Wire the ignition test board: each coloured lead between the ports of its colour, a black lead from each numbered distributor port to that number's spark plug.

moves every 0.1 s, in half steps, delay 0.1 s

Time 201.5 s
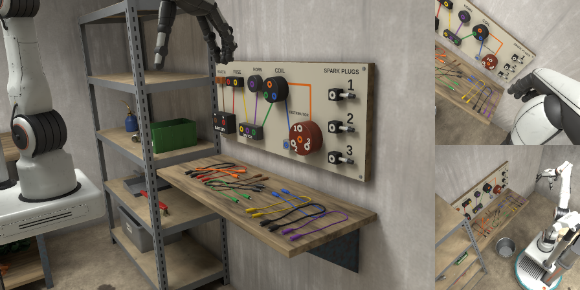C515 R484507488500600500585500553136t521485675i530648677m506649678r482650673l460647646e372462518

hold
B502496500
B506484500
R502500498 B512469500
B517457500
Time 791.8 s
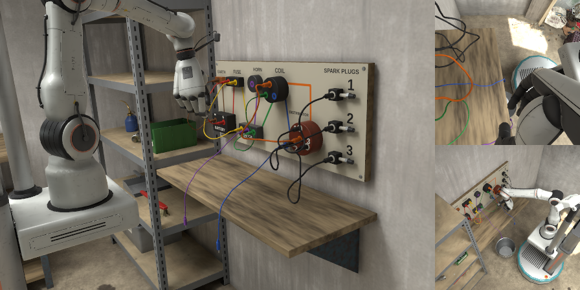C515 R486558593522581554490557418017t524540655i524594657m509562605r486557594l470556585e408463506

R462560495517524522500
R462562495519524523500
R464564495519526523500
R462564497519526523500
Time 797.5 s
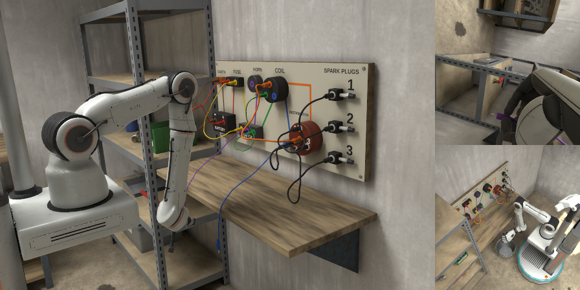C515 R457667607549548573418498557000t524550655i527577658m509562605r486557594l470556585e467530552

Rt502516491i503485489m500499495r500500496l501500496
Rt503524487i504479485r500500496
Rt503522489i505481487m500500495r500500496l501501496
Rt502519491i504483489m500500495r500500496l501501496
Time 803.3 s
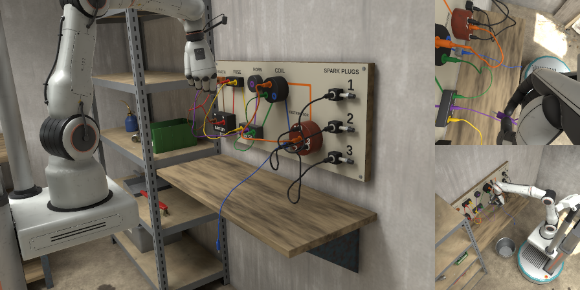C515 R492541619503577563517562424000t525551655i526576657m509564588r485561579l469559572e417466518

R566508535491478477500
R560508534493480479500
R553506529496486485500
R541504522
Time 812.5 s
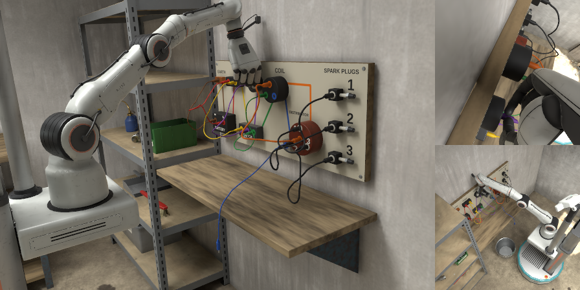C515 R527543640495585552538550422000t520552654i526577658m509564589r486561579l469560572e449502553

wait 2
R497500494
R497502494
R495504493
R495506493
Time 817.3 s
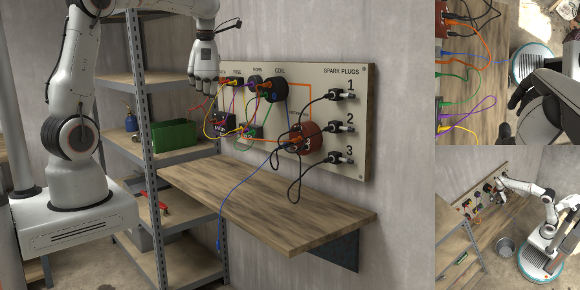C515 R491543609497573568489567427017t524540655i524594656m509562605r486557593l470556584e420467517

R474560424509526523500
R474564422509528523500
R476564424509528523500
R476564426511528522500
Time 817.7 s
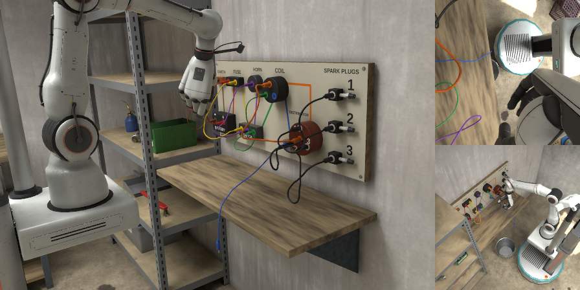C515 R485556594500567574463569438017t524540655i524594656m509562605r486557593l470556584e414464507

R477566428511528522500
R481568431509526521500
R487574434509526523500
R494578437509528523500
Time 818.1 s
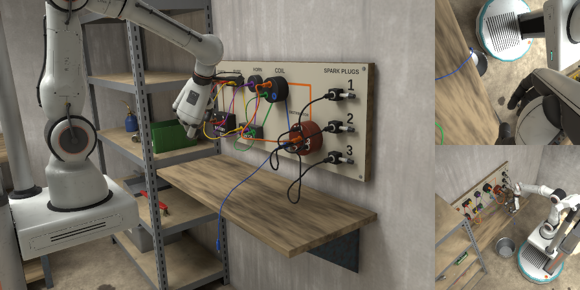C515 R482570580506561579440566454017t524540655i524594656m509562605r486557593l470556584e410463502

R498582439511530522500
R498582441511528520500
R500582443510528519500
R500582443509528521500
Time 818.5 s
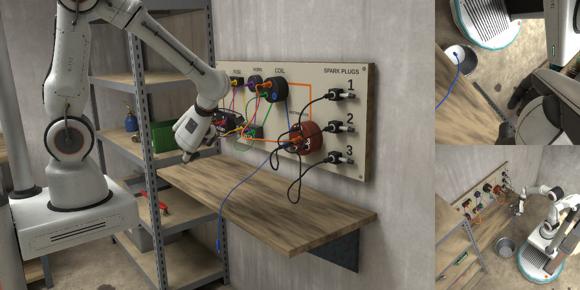C515 R482588568514555582422558475017t524540655i524594656m509562605r486557593l470556584e418464502

R500582443509528521500
R500582443511530522500
R499584445511530522500
R499586449509530521500
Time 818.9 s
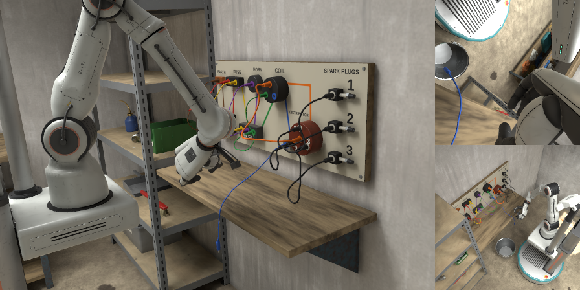C515 R483606556523551583410544498017t524540655i524594656m509562605r486557593l470556584e434469500

R498586455510528519500
R497590463510528519500
R498590471510530519500
R499592478509530521500
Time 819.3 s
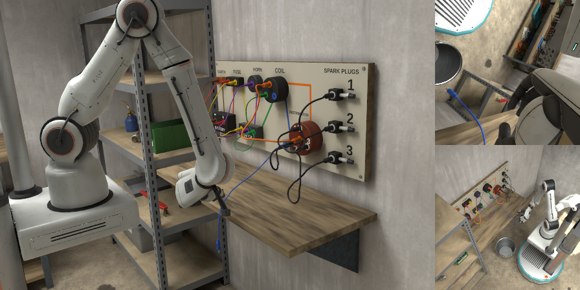C515 R483625548533548581406529521017t524540655i524594656m509562605r486557593l470556584e455481493

R497592479509528521500
R498592484510528519500
R502588488510528519500
R508578501508528519500
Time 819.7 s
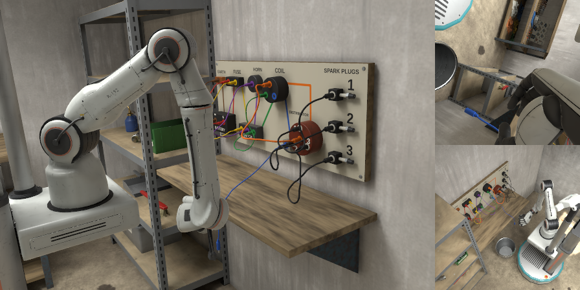C515 R484645544542547577410511543017t524540655i524594656m509562605r486557593l470556584e473501484

R514562514506524517500
R519548523505516511500
R519534525501506504500
R512516516
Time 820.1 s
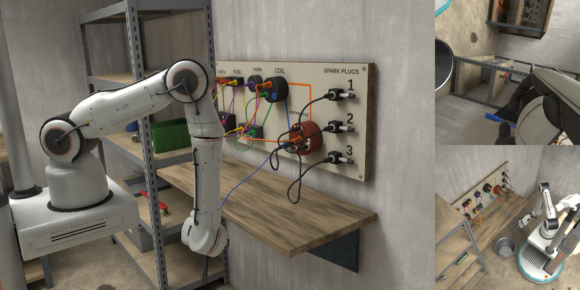C515 R488658548548549573417499556017t524540655i524594656m509562605r486557593l470556584e482519482

hold
R500498498
hold
hold
hold
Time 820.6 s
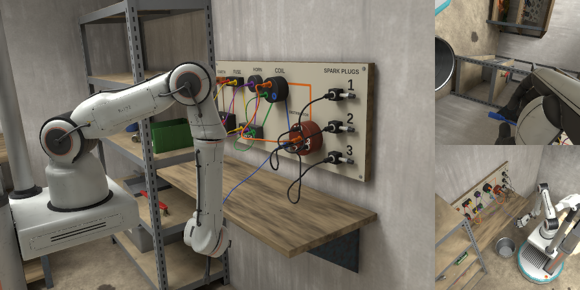C515 R489659549548549573417499555017t524540655i524594656m509562605r486557593l470556584e483521485

hold
R500500500
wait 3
R500506502498500500500
R499514508496500499500
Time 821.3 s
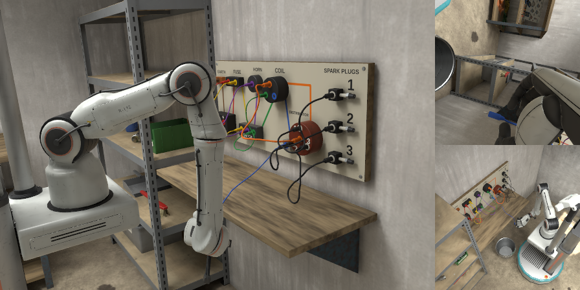C515 R489659549548549573417499555017t524540655i524594656m509562605r486557593l470556584e483521485

R500520512496500501500
R502520512496500501500
R504514513
R507510511
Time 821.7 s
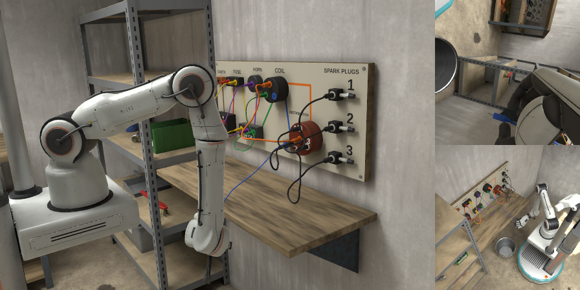C515 R489663552548551571417501555017t524540655i524594656m509562605r486557593l470556584e485523489

R507508509
R505506507
hold
R500500498
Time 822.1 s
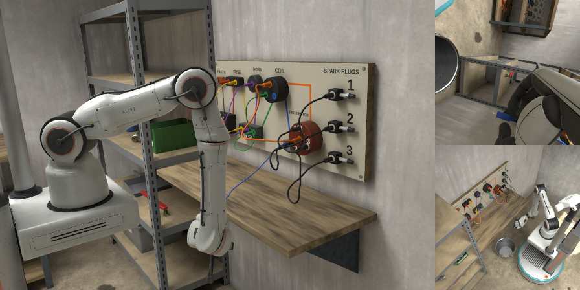C515 R490665555548552571417501555017t524540655i524594656m509562605r486557593l470556584e485524491

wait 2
Rt500505500i500495500
hold
Ri501495500
Rt500502500i501495500
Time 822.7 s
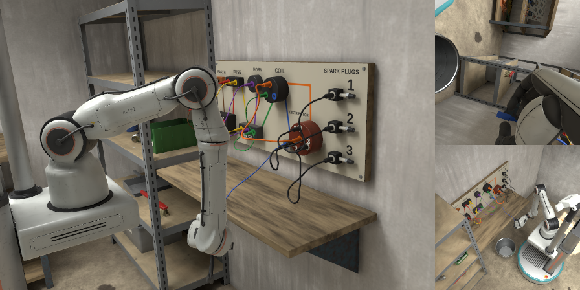C515 R490665555548552571417501555012t524543655i525590657m509562605r486557593l470556584e485524491

Rt500502500i501495500
Ri500495500
Rt500503500i500495500
Rt500504500i500495500
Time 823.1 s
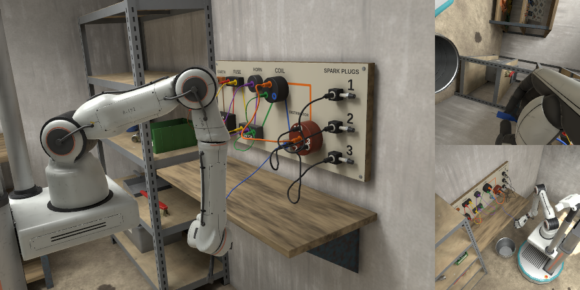C515 R490665555548552571417501555006t524546655i526585657m509562605r486557593l470556584e485524491

Ri501495500
Rt500504500i501495500
Rt500504500i501495500
Rt501509495i501492495m500500498r500500499l500500499
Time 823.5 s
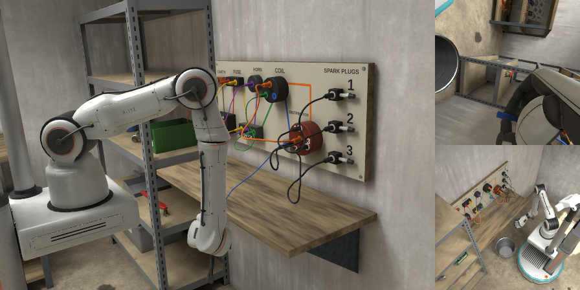C515 R490665555548552571417501555001t524549655i526580657m509562605r486557593l470556584e485524491

Rt502518490i503483489m500499495r500500496l500500496
Rt504525485i505477483l501500496
Ri505478485m500500495r500500496l501501496
Rt504525487i505476485m500500495r500500496l501501497
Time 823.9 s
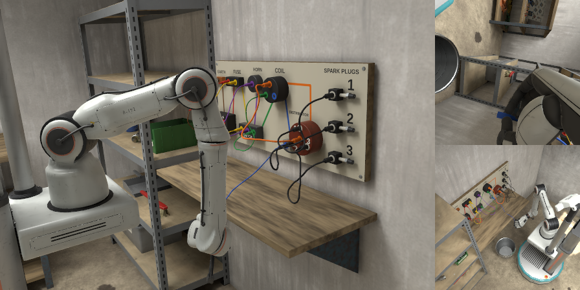C515 R490665555548552571417501555000t524552654i526578656m509561601r486557590l470556581e485524491

Rr500500496l501501497
Rm500500496r500501496l500501497
Rm500500496r499501496l500501497
hold
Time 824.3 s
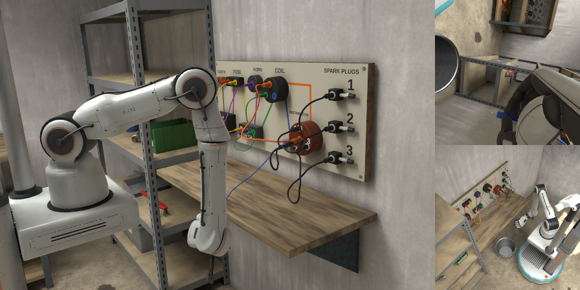C515 R490665555548552571417501555000t524552654i527578656m509561596r486557586l470557577e485524491

Rm500500496r499501496l500501497
hold
Rm500501497l500501498
R495490495m500502498r500502498
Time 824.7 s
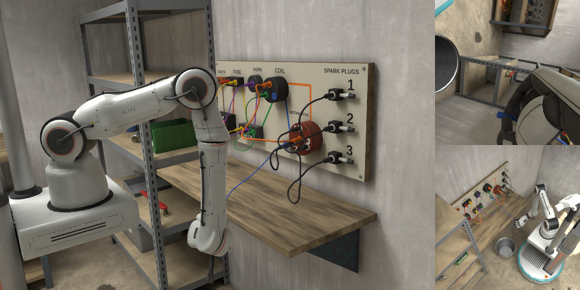C515 R490665555548552571417501555000t524552654i527578656m509562591r486558581l469559574e485524491

R487472490
R480452483501498494500
R477434479500492486500
R479418479501486478500
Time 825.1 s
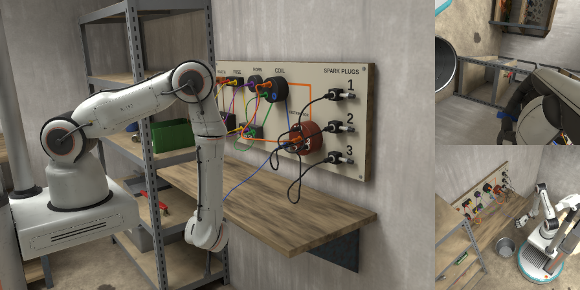C515 R488659553548551571417502555000t524552654i527578656m509564589r486560580l469559573e483519490

R486408482502482472500
R492400483500478468500
R496400483501478466500
R502400488503478466500
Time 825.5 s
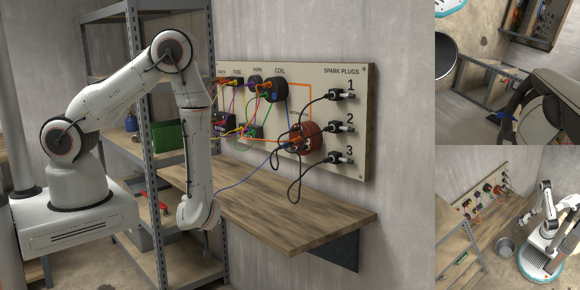C515 R485639549548542577413520544000t524552654i527578656m509564589r486560580l469559573e472499487

R505398495503478466500
R510398501503478466500
R515400510503480466500
R520398517503480466500
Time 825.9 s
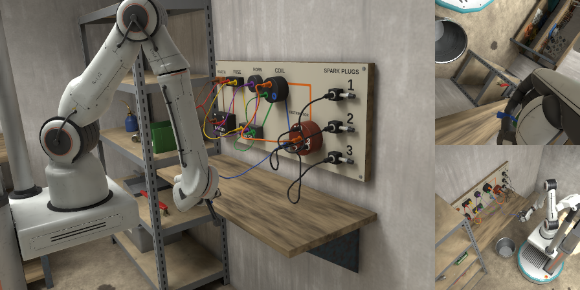C515 R485617548545530584414541531000t524552654i527578656m509564589r486560580l469559573e455481489

R523398521503478466500
R523402521503478466500
R525400524503478466500
R527402524503478466500
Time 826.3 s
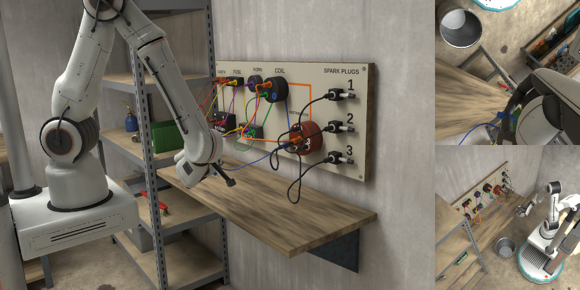C515 R489595553537519591423562518000t524552654i527578656m509564589r486560580l469559573e436469493

R533404527503478466500
R538406531503478466500
R545414538503480466500
R553416543505480466500
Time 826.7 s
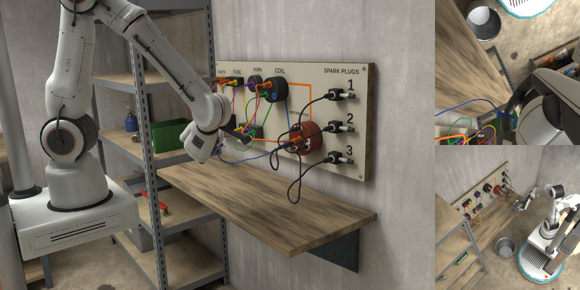C515 R495574560526512596439579507000t524552654i527578656m509564589r486560580l469559573e422465496

R557420544505480466500
R557426544503480466500
R556434548503480466500
R559448554503480466500
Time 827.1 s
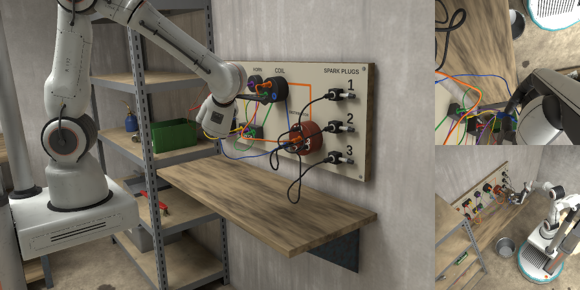C515 R506557570513505599460591500000t524552654i527578656m509564589r486560580l469559573e420464498

R562468563503480466500
R562488567502482468500
R560502567502486472500
R553506556501490478500
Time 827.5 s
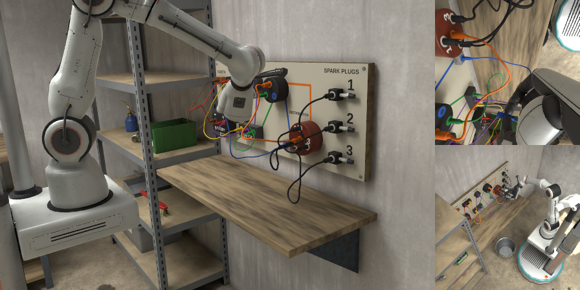C515 R518549584497503600483599496000t524552654i527578656m509564589r486560580l469559573e429467502

R545506542502496488500
R531504524
R513502508500504498500
hold
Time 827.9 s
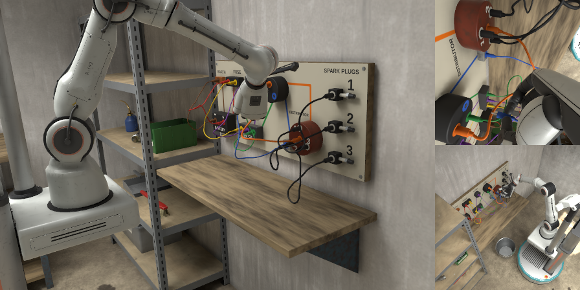C515 R527550595491503600494600496000t524552654i527578656m509564589r486560580l469559573e438471506

hold
hold
hold
hold
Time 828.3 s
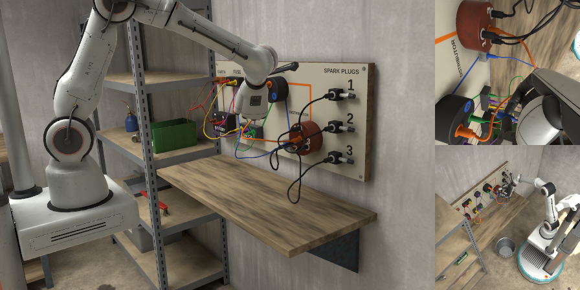C515 R528550595493503600494600496000t524552654i527578656m509564589r486560580l469559573e438471506

R499502494
hold
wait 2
R517500510
R533500523500498500500
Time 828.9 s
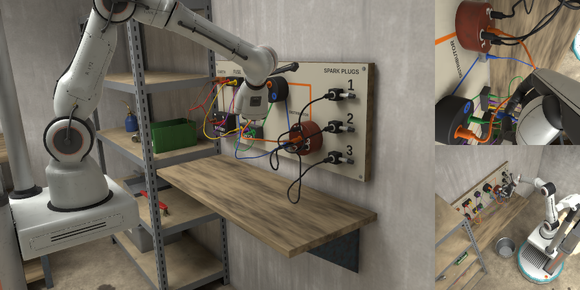C515 R528550595493503600494600496000t524552654i527578656m509564589r486560580l469559573e438471506

R539500525
R533500523t505525486i505477485r500501499
R524498517502500502500
R515498510
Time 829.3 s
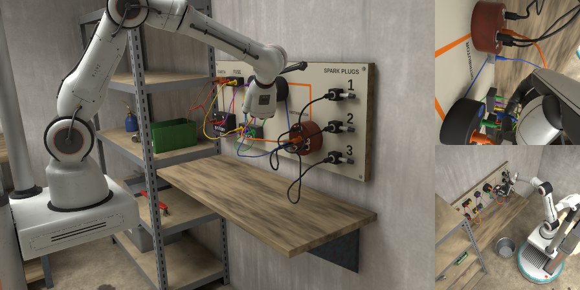C515 R535550600492504600494600496000t524552654i526578656m509564589r486560580l469559573e445475509

R508498501
R502500498
hold
hold
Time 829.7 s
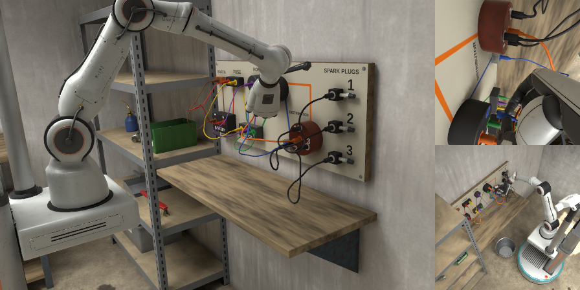C515 R538550602492503600493600497000t525552654i526578656m509564589r486561579l469559573e447477510

hold
R503498496
R508496499
R508496499
R504498501
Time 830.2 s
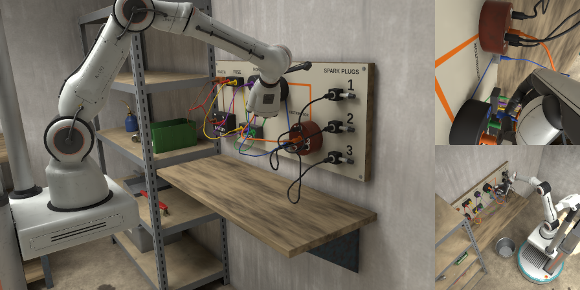C515 R538550602492503600493600497000t525552654i526578656m509564589r486561579l469559573e448477510

R502500500
R504500501
R504500499
R504500499
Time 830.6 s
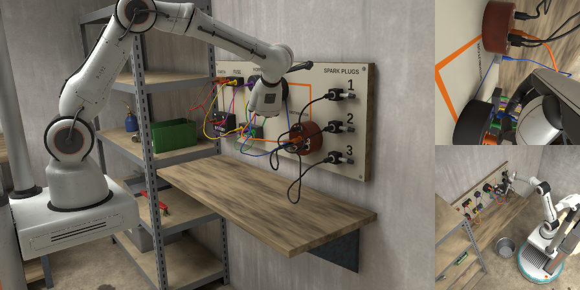C515 R540550603492503600493600497000t525552654i526578656m509564589r486561579l469559573e449478510

R502498498
hold
hold
hold
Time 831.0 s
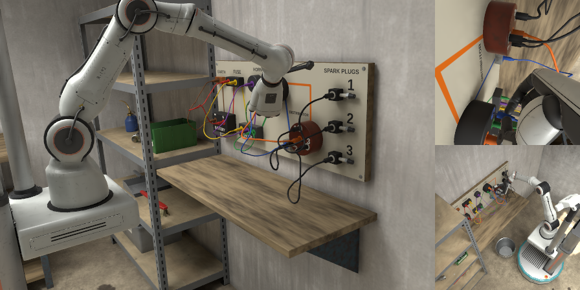C515 R540550603492503600493600497000t524552654i526578656m509564589r486561579l469559573e449478511

R503498496500496502500
R503496494497492504500
R506496497497490504500
R510496501497492504500
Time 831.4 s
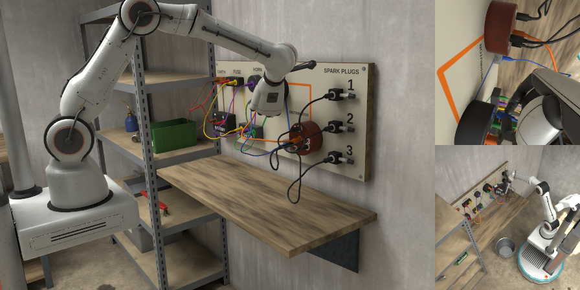C515 R540549603488504599491599495000t525552654i526578656m509564589r486561579l469559573e451479511

R512496502
R512498504
R511498506502498500500
R513496508
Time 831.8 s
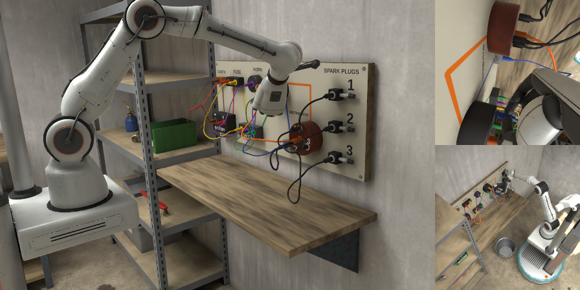C515 R541550603486505599490599494000t523552654i526578656m509564589r486561579l469559573e454481512

R515496508t505524487
R517496508
hold
hold
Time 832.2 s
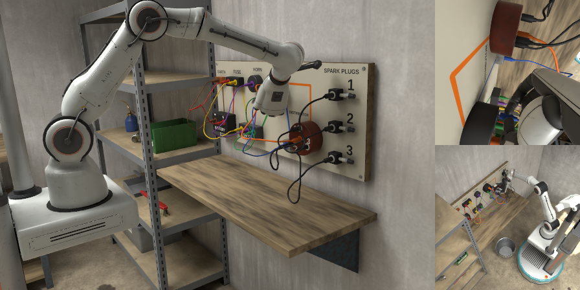C515 R543550604485505599489599494000t520553654i526578657m509564589r486561579l469559573e456483512

hold
hold
hold
hold
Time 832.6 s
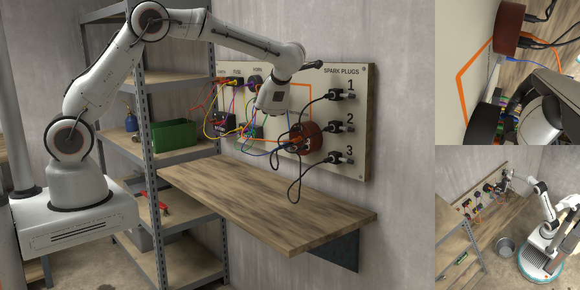C515 R543550605485504599490599494000t520553654i526578657m509564589r486561579l469559573e456483513

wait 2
R502498498t504515493i503484491
R500500498t501503499i501497499
Rt500499500i500501500
R500498498t500498500i500502500
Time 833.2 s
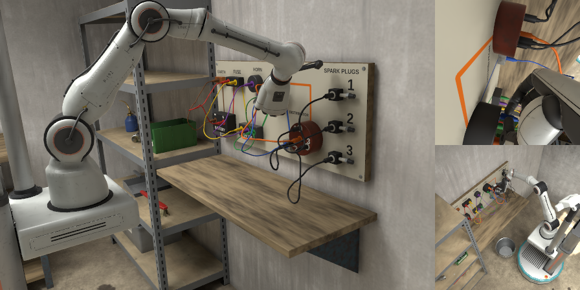C515 R543550605485504599490599494000t520553654i526578657m509564589r486561579l469559573e456483513

Rt501498500i500502500
R496498497t500497500i499502500
R491500493505502495500t501494500i499508499m500499505r500499502l501498503
R483502490508502487500t502496500i499509499m500498509r500499505l501497504
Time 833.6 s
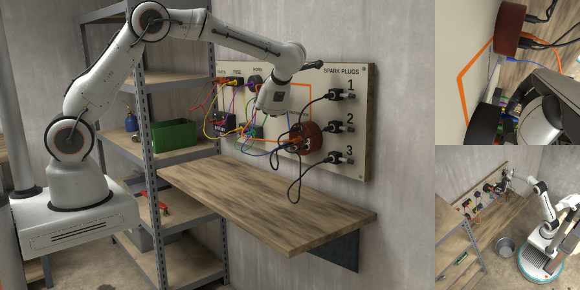C515 R544550605485504599490599494001t521550654i526581657m509564589r486561579l469559573e456483513

R482502485510504485500t503498500i499506499m500498511r500495507l501497508
R482504485510504485500t503500501i500501500m499500509r500498509
R482504485508504485500i500498500m499500507r500499506l500499505
R482502487508502487500m500500503r500501505
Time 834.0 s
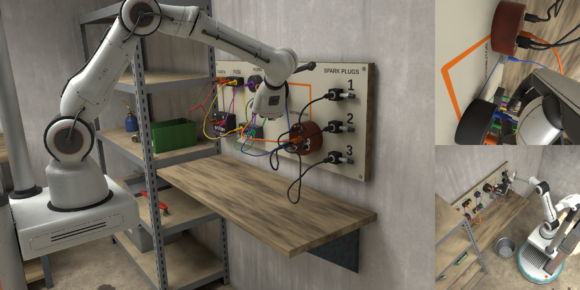C515 R540550603488499599500600501007t523547654i525589656m509561601r486557587l469556580e451479510

R487500492505502491500m500500503r500500503l501500503
Rr500500503
Rl501500502
R499500496
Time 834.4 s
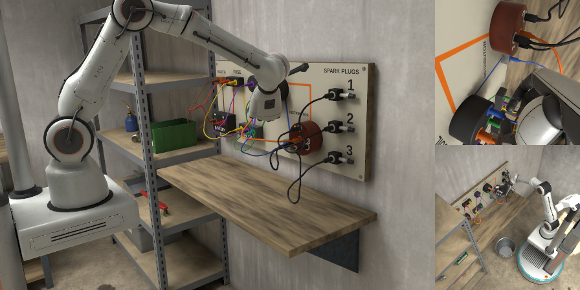C515 R538550602489496599507600505007t524547655i525588657m509561605r486557593l470556584e447476509

R499500496t500502500i500497500
Rt500505500i500495500
hold
Rt500504500i501495500
Rt500503500i501495500
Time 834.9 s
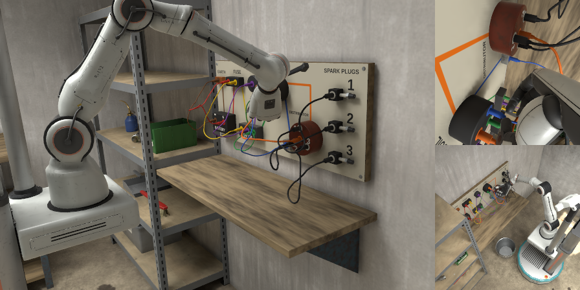C515 R538550602489496599507600505001t524550655i525584657m509561605r486557593l470555584e447476509

Ri501494500
Rt500503500i500494500
Rt500504500i500494500
Rt500504499i500494499
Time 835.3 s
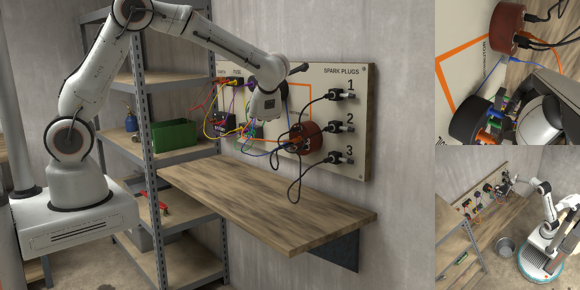C515 R538550602489496599507600505000t524553655i526578657m509561605r486557593l470555584e447476509

Rt500500499i501494498
Rt501505497i501495497m500501500
Ri501495497m500501498r500500498l500500499
Ri501495497m500501497r500500497l500501498
